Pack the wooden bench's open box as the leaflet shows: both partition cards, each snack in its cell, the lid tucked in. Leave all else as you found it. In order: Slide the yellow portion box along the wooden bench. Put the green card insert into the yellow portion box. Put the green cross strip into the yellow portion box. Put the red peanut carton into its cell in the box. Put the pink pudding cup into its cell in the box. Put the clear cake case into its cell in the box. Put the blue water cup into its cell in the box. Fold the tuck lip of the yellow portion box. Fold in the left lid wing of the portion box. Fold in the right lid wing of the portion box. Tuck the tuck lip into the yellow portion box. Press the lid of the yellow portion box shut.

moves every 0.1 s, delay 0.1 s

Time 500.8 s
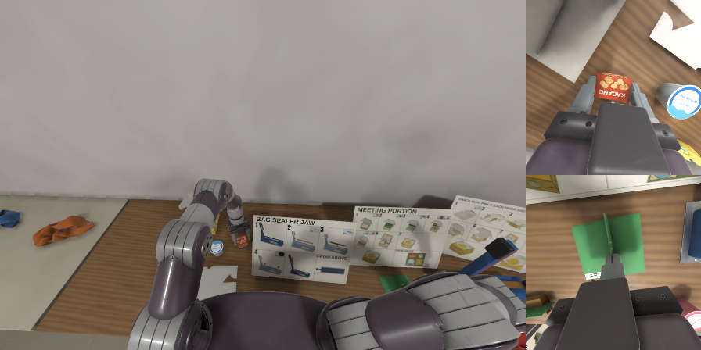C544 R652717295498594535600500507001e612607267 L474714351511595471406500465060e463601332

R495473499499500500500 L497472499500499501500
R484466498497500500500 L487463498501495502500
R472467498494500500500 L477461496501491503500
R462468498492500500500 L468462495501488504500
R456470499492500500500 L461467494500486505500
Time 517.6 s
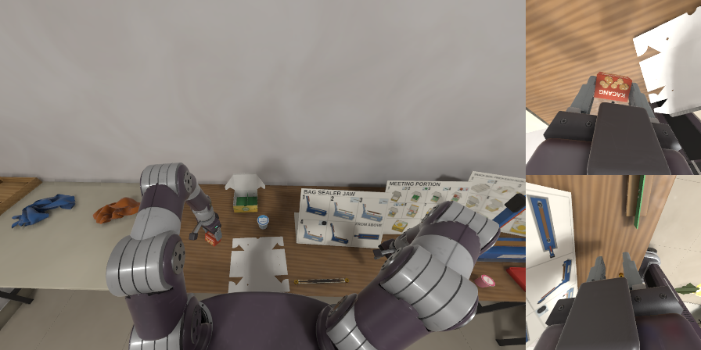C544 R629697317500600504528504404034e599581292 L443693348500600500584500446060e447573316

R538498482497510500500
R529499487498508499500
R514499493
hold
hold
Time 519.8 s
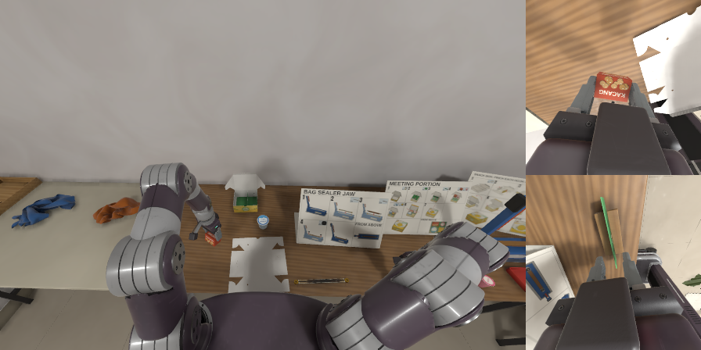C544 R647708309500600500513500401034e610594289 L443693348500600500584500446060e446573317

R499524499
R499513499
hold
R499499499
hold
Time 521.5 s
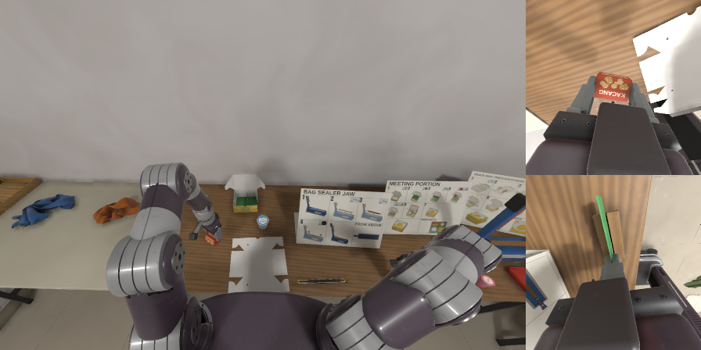C544 R647710309500600500513500401001e610598289 L443693348500600500584500446060e446573316

R499458499500488501500
R500460499500484500500
R500460499500482500500
R499461499500482501500
R499461499500482501500
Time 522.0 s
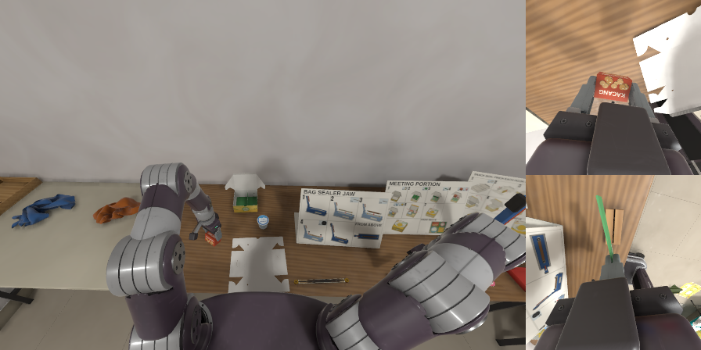C544 R647689309500600500539500408001e606582286 L443693348500600500584500446060e447573317

R500461499500482500500
R499461499500482500500
R499461500500482500500
R499468499500485501500
R500477499500489501500
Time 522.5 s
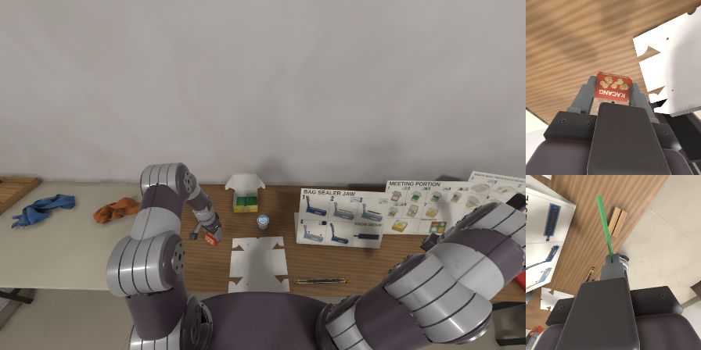C544 R647669309501600500566500425001e600569283 L443693348500600500584500446060e447573317

R500486499
R500495499500498500500
R499499499
hold
hold
B502502500
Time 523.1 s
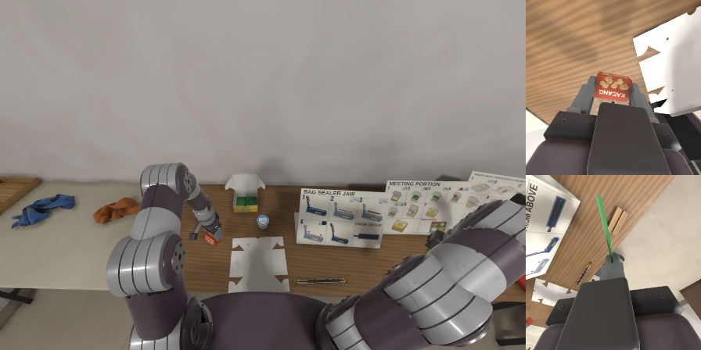C544 R647664309500600500572500430001e598566282 L443693348500600500584500446060e447573317

B509509500
B518519500
B527529500
B535536501
B540541501
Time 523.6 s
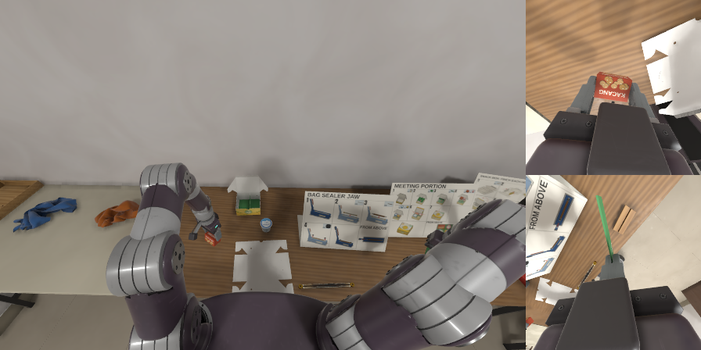C544 R646665310499600501572501430001e595566284 L441692349500600501584500446060e444573318

B542545501
B542545500
B541543500
B537538501
B530531501
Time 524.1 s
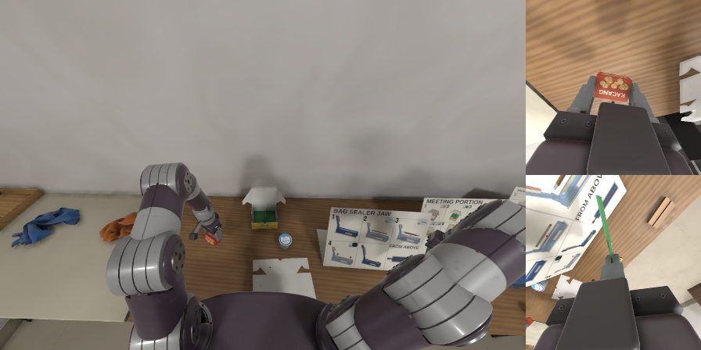C544 R648664309500600500572500430001e598566282 L443693348500600500584500446060e447573316

B522522500
B513513500
hold
hold
hold
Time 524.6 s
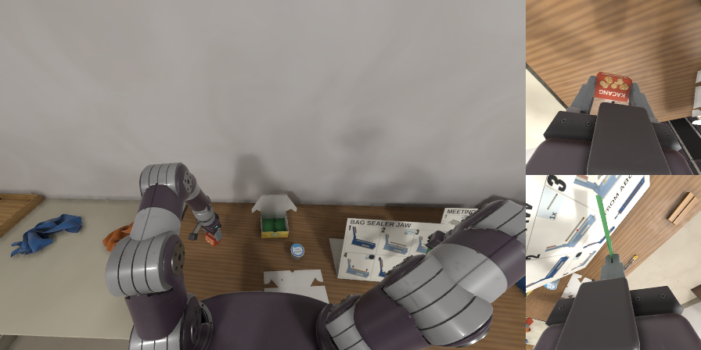C544 R648664308500600500572500430001e599566281 L443693347501600500584499446060e448573315

hold
hold
hold
hold
hold
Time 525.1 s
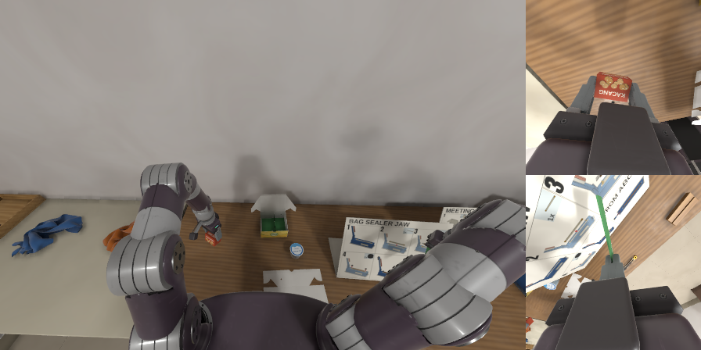C544 R647665309500600500572500430001e598566282 L443693348500600500584500446060e447573316

hold
hold
R487502497500495500500
R475505495500490500500
R465506492500486500500
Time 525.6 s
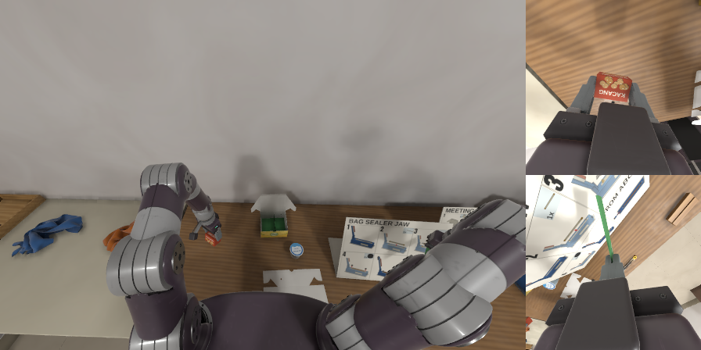C544 R645665309500600500574500432001e597566282 L443693348500600500584500446060e446573317

R459507490500483500500
R457509490500482500500
R456510491500481500500
R456510491500481500500
R457509491500482501500
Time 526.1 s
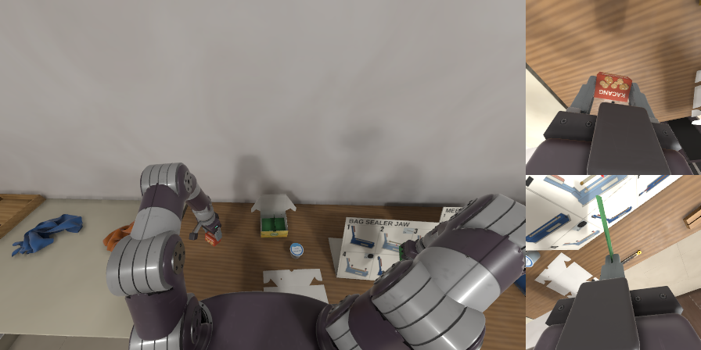C544 R625670305501600500591500458001e587560280 L443693348500600500584500446060e447573317

R457509491500482501500
R457509491500482501500
R459509494500482501500
R460509498500482501500
R461509502500482500500
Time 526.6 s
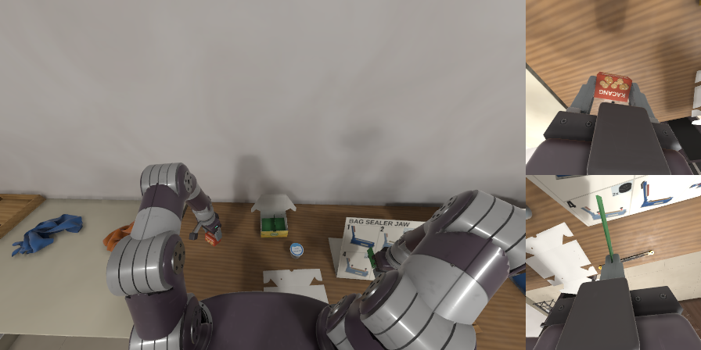C544 R602676301500600500600500491001e577557280 L443693348500600500584500446060e447573317

R462509506500482500500
R463508510501481501500
R465507513501482501500
R467507517500482501500
R469507521500482501500
